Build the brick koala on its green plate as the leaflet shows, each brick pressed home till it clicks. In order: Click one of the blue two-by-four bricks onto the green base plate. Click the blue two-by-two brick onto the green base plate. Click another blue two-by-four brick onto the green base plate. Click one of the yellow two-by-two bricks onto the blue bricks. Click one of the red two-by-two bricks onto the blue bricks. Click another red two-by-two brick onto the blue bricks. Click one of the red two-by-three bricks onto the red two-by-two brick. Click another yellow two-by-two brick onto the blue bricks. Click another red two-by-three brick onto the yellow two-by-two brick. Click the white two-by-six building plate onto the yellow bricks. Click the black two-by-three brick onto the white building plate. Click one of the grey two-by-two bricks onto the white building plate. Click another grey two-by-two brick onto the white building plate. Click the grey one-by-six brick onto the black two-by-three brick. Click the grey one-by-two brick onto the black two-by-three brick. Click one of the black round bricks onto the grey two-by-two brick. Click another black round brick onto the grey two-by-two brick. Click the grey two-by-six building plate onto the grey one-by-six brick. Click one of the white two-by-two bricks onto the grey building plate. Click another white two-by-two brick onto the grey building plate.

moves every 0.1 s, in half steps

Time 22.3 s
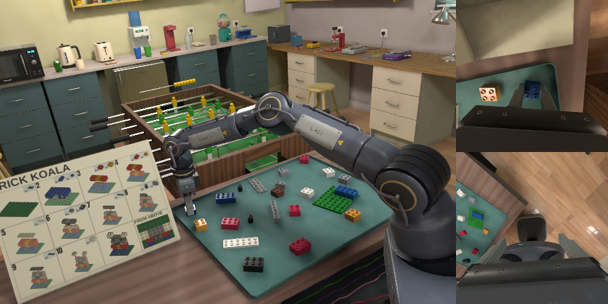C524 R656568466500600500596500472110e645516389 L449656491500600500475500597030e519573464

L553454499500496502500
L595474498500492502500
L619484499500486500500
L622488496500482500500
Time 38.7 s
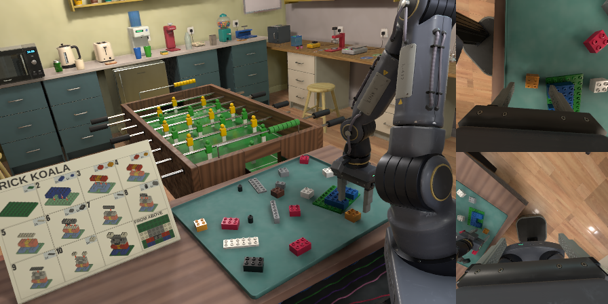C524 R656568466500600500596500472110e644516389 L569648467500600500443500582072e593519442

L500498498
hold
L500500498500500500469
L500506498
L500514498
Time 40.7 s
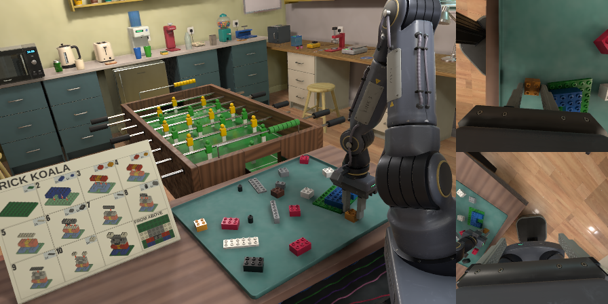C524 R656568466500600500596500472110e645516389 L569656467500600500442500582031e588523450

hold
hold
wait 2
L500482498
L500464502500498500500
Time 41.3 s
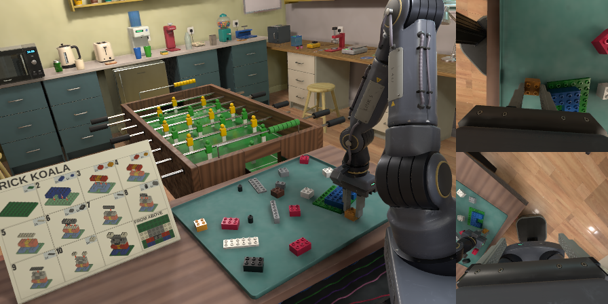C524 R656568467500600500596500472110e645516389 L569654467500600500442500582030e589522449

L498446518500494500500
L495440540500488500500
L490452563500482500500
L484472581500480500500
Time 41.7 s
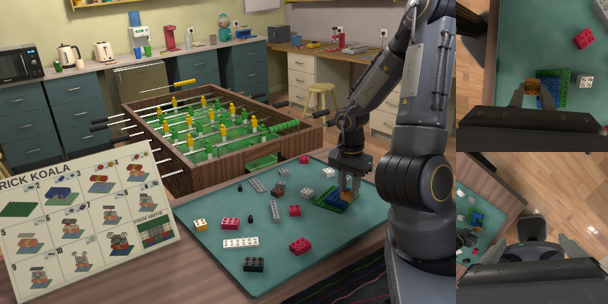C524 R656568466500600500596500472110e644516389 L568644477500600500435500576030e597521442

L482494582500480500500
L486508575500482500500
L490514553500488500500
L495514534502494500500
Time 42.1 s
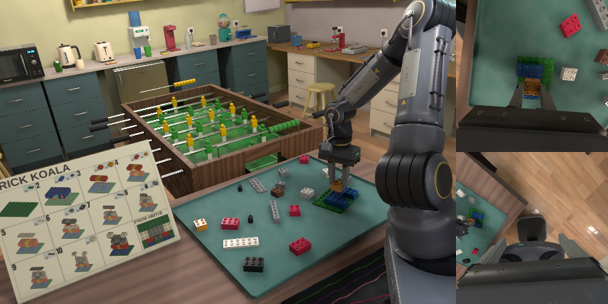C524 R656568467500600500596500472110e645516389 L565645492500600499427501568030e600527453

L499510514
L499502504
hold
hold
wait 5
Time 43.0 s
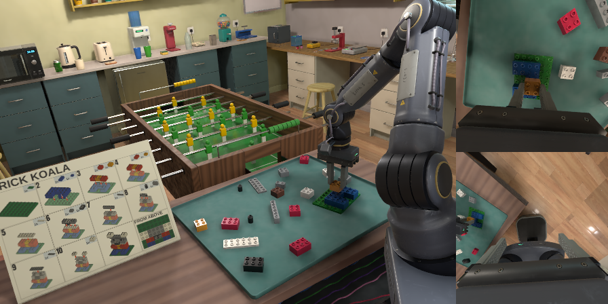C524 R656568466500600500596500472110e645516389 L565646493500600500427500568030e600529455

L500506498
L502514498
L500512498
L500506498
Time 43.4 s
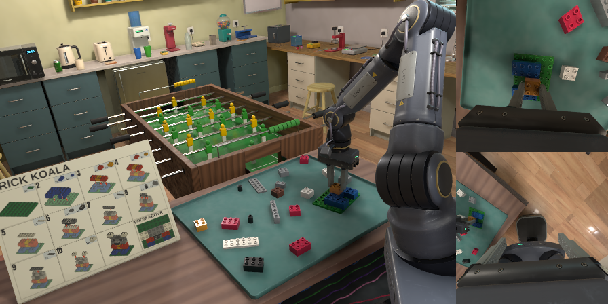C524 R656568466500600500596500472110e644516389 L565648493500600500427500568030e599530456

L500502498
L500504498
L500508498
L500514498
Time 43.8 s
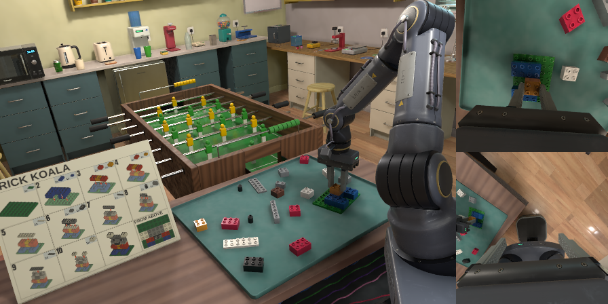C524 R656568466500600500596500472110e645516389 L565650493500600500427500568030e599530457

L500516498
L500518498
hold
hold
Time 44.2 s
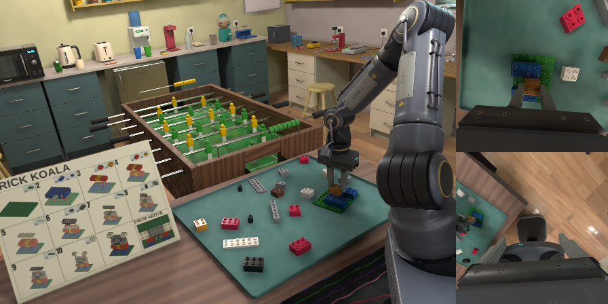C524 R656568466500600500596500472110e644516389 L565650493500600500427500568030e599530458

L500510498500500500518
L500502498
L500500498
hold
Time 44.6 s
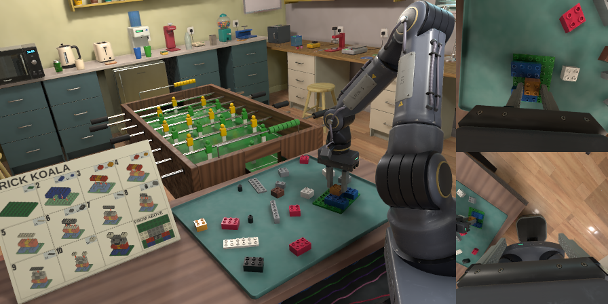C524 R656568467500600500596500472110e644516389 L565650493500600500427500568043e599530457

hold
hold
hold
hold
L500476498
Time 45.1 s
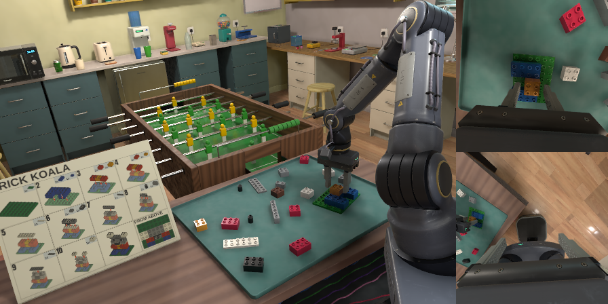C524 R656568466500600500596500472110e645516389 L565650493500600500427500568048e599530457

L499458506500502500500
L494460536500512500500
L490476565500522500500
L488490575500530500500
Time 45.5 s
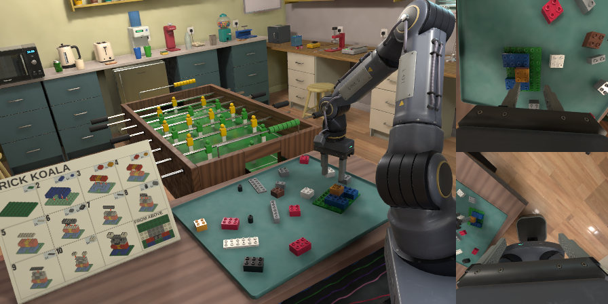C524 R656568466500600500596500472110e645516389 L563643503500600500434500576048e599530456

L487498569500536500500
L488500563500538500500
L491498561500536500500
L490500563500536500500
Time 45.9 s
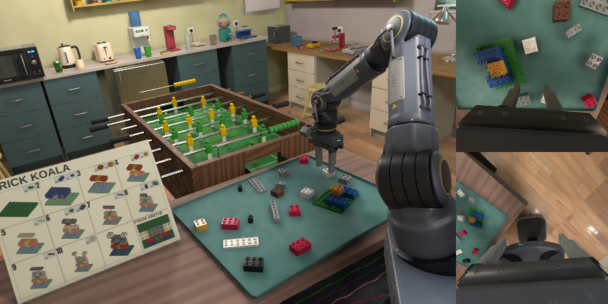C524 R656568466500600500596500472110e645516389 L561643515500600499454501589048e595535464

L488500565502536500500
L488500565502538500500
L490498563502538500500
L490498563500538500500
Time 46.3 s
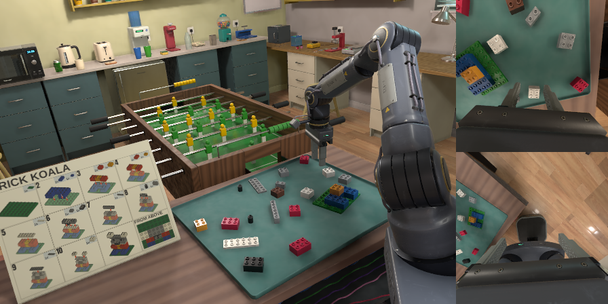C524 R656568466500600500596500472110e645516389 L558643530500600500483500598048e590541471

L490500563500538500500
L490500563500536498500
L488502563502536498500
L488504563502536500500
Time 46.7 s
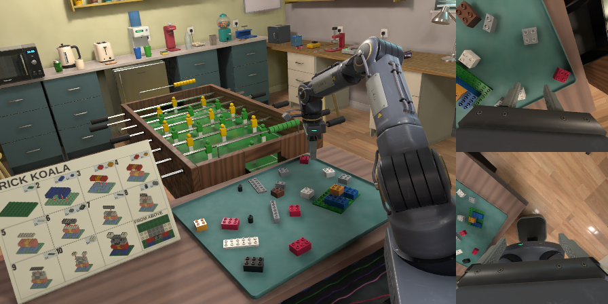C524 R656568466500600500596500472110e645516389 L556644544500600500509500600048e584550478

L490506563502536500500
L489512567500536500500
L489516567500532500500
L492518556502520500500
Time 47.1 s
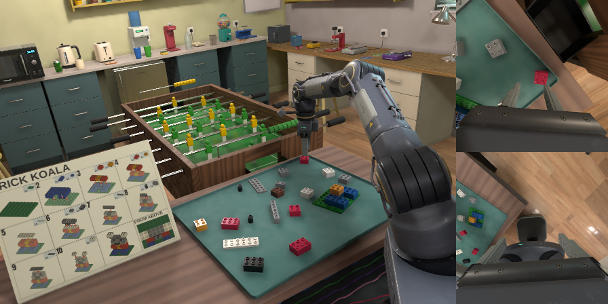C524 R656568467500600500596500472110e645516389 L553647558500600499533501594048e577564486

L495514542502510500500
L498506520
L501500506
hold
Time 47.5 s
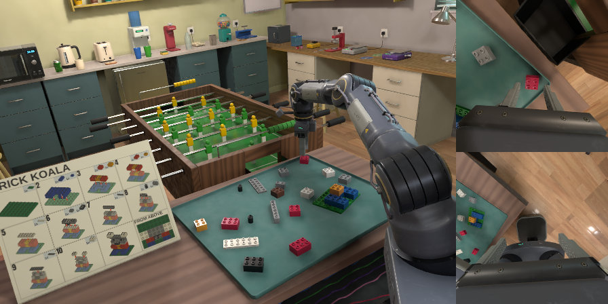C524 R656568466500600500596500472110e645516389 L552649562500600499535501594048e573574489

hold
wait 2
L501496496
L501496494
hold
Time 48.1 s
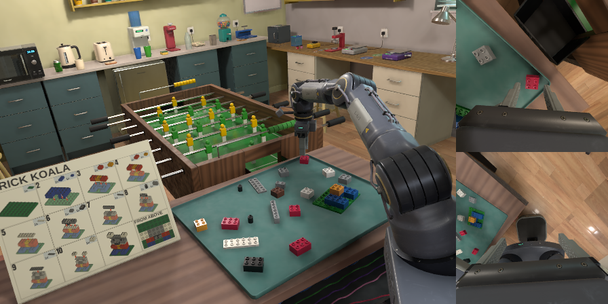C524 R656568466500600500596500472110e645516389 L552648562500600500535500594048e573573488

hold
hold
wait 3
L503512497
L505528497500498500500
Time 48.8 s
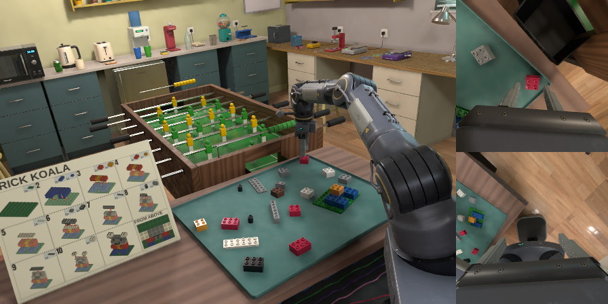C524 R656568466500600500596500472110e645516389 L553650562500600500535500594048e573573489

L505536497
L502530498
L500518498502500500500
hold
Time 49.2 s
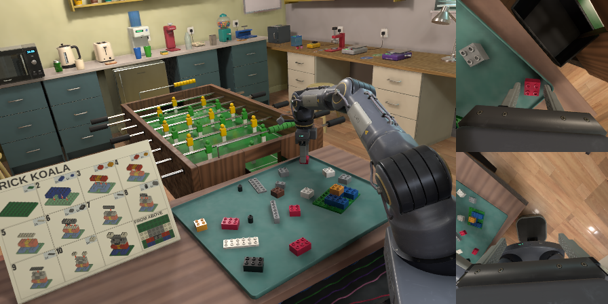C524 R656568466500600500596500472110e645516389 L553656562500600500534500594048e574577489

hold
hold
L503498497500500500460
L503498497500500500460
L501498496500500500460
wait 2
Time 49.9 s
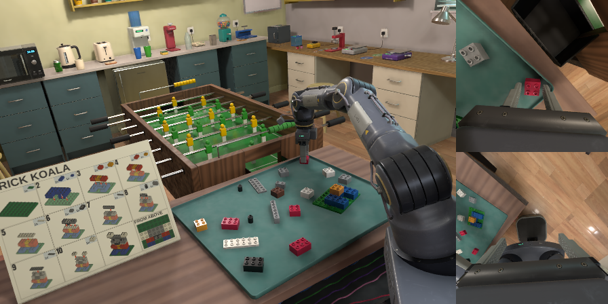C524 R656568466500600500596500472110e645516389 L553656562500600500534500594037e574576489

L502498498500500500463
hold
hold
hold
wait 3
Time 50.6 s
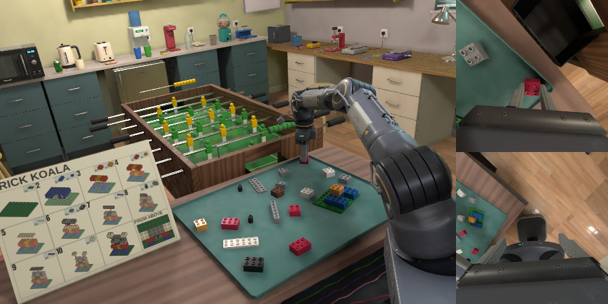C524 R656568466500600500596500472110e645516389 L553656562500600500534500594030e574577489

L502474492
L503452484500496500500
L513448460502484500500e535426479
L519464431500472500500e550410466
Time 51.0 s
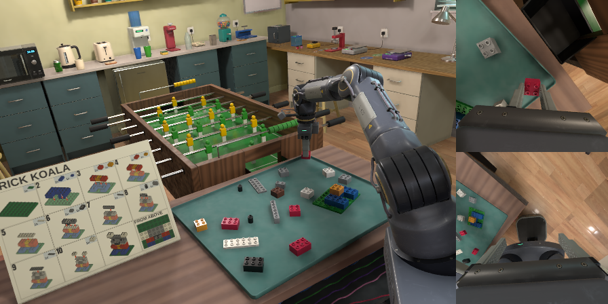C524 R656568466500600500596500472110e645516389 L555649557500600501527499596030e577568487

L521474421500464500500
L521480425500460500500
L519484432498460500500
L519484432498460500500
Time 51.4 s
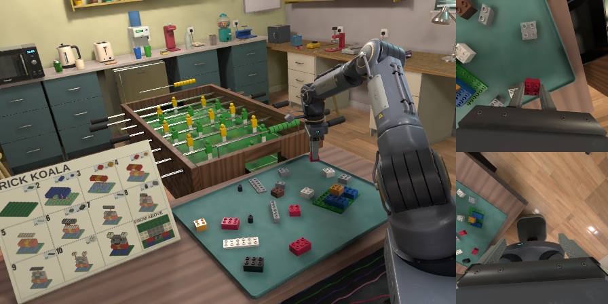C524 R656568466500600500596500472110e645516389 L558645542500600500499500600030e585551479

L519484431500458500500
L519484431500458502500
L521482433500460502500
L519482432500460500500
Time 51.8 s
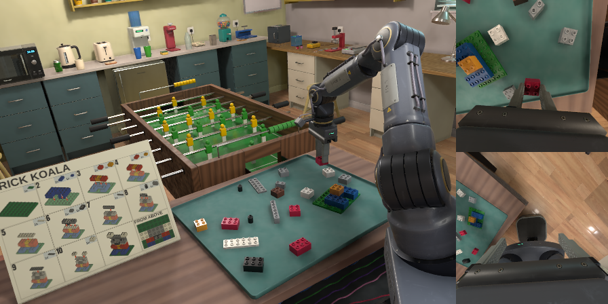C524 R656568466500600500596500472110e645516389 L563642528500600501470499595030e592541470

L519484432500460500500
L519488432498460500500
L519490432498462500500
L519494431500460500500e533476462
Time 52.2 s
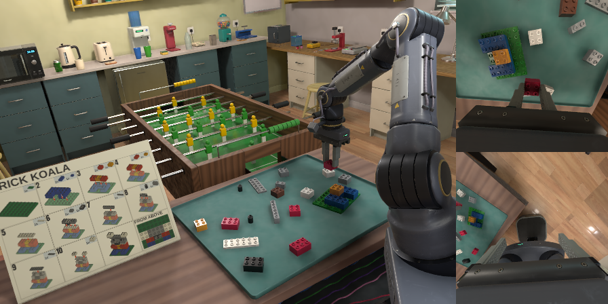C524 R656568466500600500596500472110e645516389 L566640515500600500444500583030e597534462

L520500429500462500500
L522506429500466500500
L518512436500474500500
L513514450500486500500
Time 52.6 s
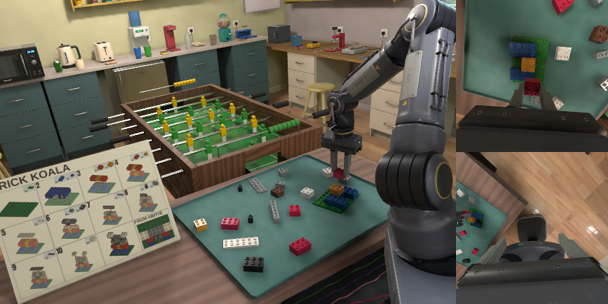C524 R656568466500600500596500472110e645516389 L570642501500600501427500568030e602530454

L508510471
hold
hold
L500498498
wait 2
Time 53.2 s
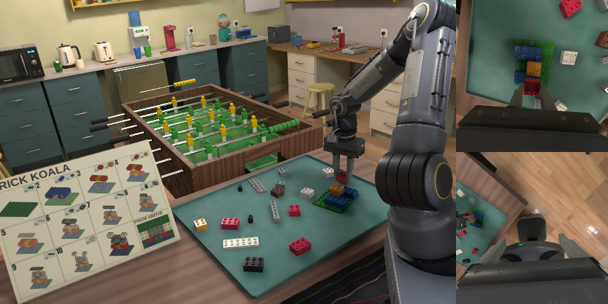C524 R656568466500600500596500472110e645516389 L571643499500600500427500568030e603529453

hold
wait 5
L498510500
L498522500
L498526498
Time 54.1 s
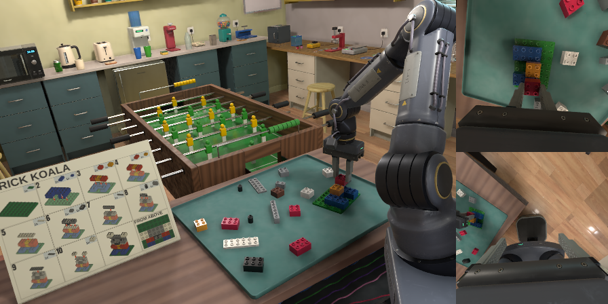C524 R656568466500600500596500472110e645516389 L570646499500600500427500568030e602530455

L499524496
L499514494
L501506496
L500502498
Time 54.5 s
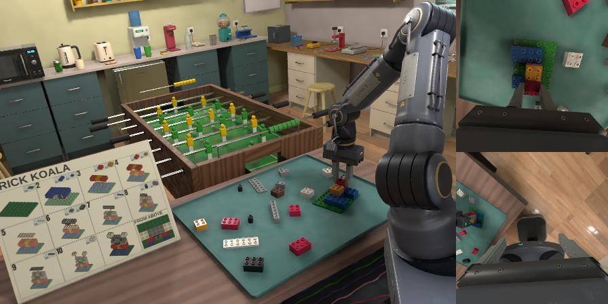C524 R656568466500600500596500472110e645516389 L570648499500600500427500568030e602531457

L500504498
L500508498
L500514498
L500516498
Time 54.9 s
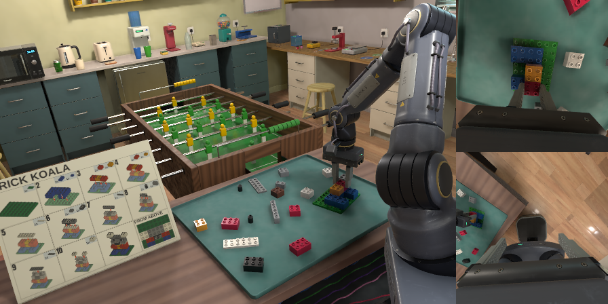C524 R656568466500600500596500472110e645516389 L570650499500600500427500568030e602532458

L500516498
hold
L500518498
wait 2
L500508498498500502518
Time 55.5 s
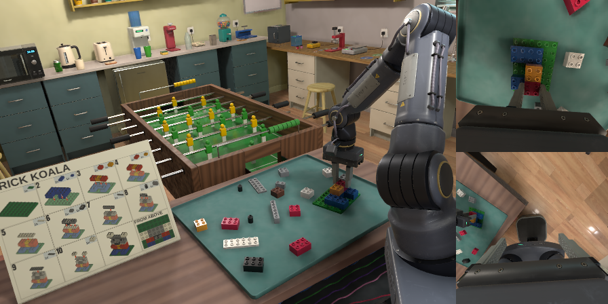C524 R656568466500600500596500472110e644516389 L570650499500600501427500568030e602532458

L500502498
L500500498500500500500
hold
hold
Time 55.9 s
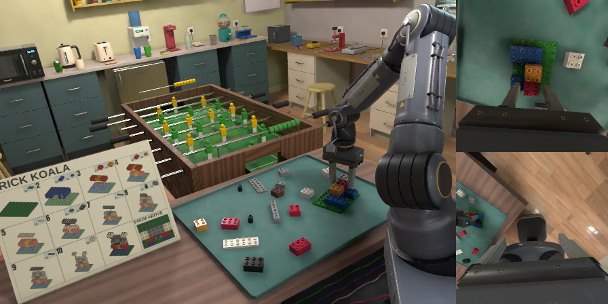C524 R656568467500600500596500472110e645516389 L570650499500600500427500568048e602532458

hold
hold
hold
L500478498
L493458494500498500500
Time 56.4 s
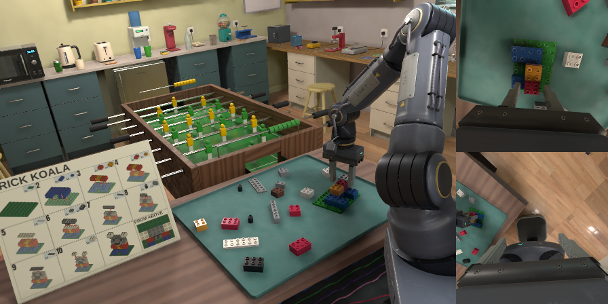C524 R656568467500600500596500472110e645516389 L570647499500600500427500568048e602532457

L469460481500488500500
L442474467500476500500
L428490464500468500500
L426498463500464500500
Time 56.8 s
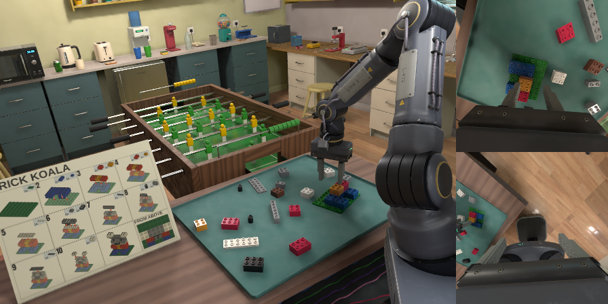C524 R656568466500600500596500472110e645516389 L560643494500600500418500557048e597528454

L430502462500464500500
L430502462500464502500
L429504462500464502500
L432508465500464500500
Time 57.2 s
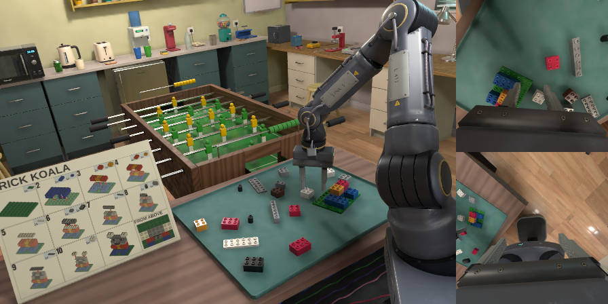C524 R656568466500600500596500472110e645516389 L543644486500600500405500530048e590528457

L434512465500466500500
L438516466500468500500
L449518470500478500500
L462516479500488502500
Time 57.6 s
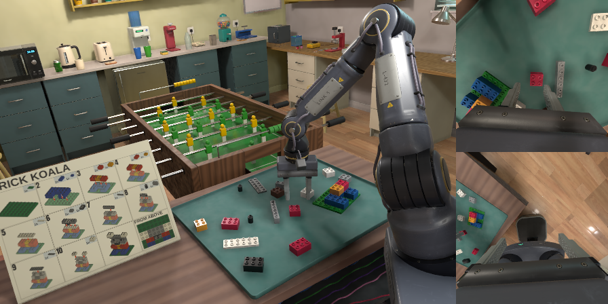C524 R656568466500600500596500472110e645516389 L531648480501600500401501511048e581530461

L480508489
L495502495
hold
hold
L500516498500498500500
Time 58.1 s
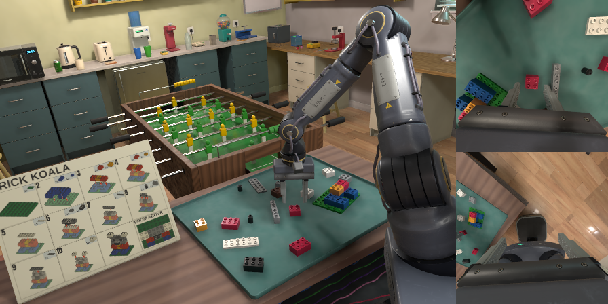C524 R656568466500600500596500472110e645516389 L530648479500600500401500510048e579531463

L500534498500496500500
L500542498500494500500
L500538498
L500522498
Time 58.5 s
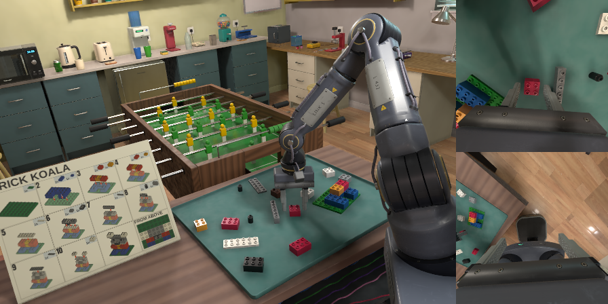C524 R656568467500600500596500472110e645516389 L530655479500600499400500507048e576536467

hold
hold
hold
L502498498502500500460
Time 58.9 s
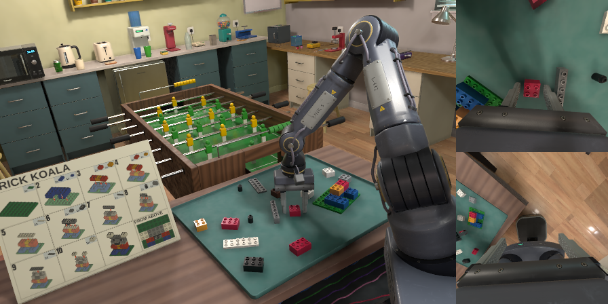C524 R656568466500600500596500472110e645516389 L529657479500600500400500507048e575536468

L502498498502500500460
L501498496500500500460
hold
L500498498500500500462
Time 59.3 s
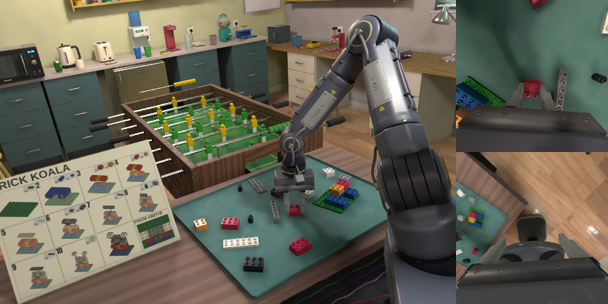C524 R656568466500600500596500472110e645516389 L530657479500600500400500507031e575536468

hold
hold
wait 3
L502478498
L506458499500502500500
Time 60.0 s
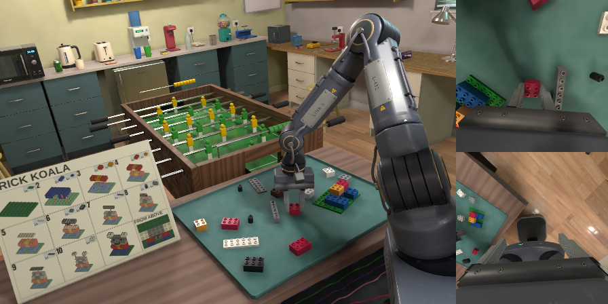C524 R656568467500600500596500472110e645516389 L529656479500600500400500507030e576535467

L524450503500514500500
L539456507500528500500e542474468
L549464511500534500500e540476468
L551470511500536500500e534478468
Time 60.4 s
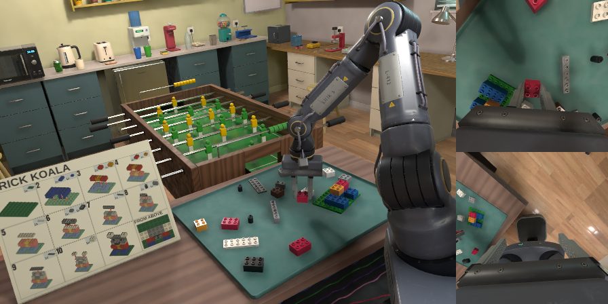C524 R656568466500600500596500472110e645516389 L538646481500600500404500526030e583529460

L549474511500536500500
L549476509500536500500
L551480511500538500500
L553486512500536500500
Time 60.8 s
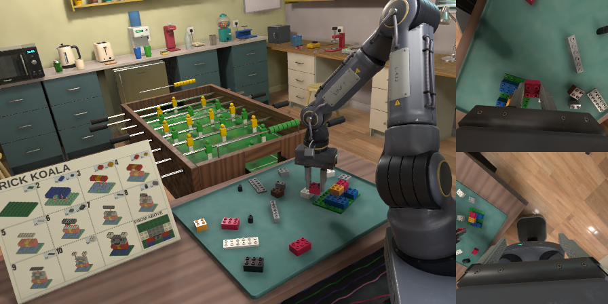C524 R656568466500600500596500472110e644516389 L548642484499600500414499551030e589525453

L553496512500534498500
L549502509500532498500
L543508507500524500500
L534512505500514500500
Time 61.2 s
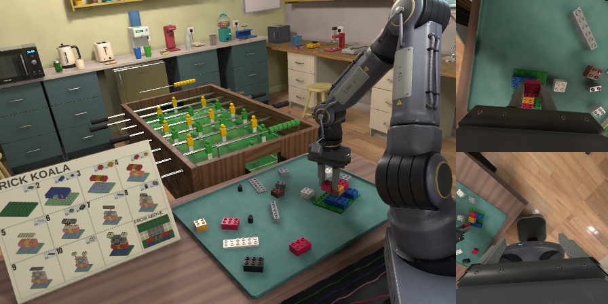C524 R656568466500600500596500472110e644516389 L556643486500600500425500566030e593524451

L520508502
L508502500
hold
hold
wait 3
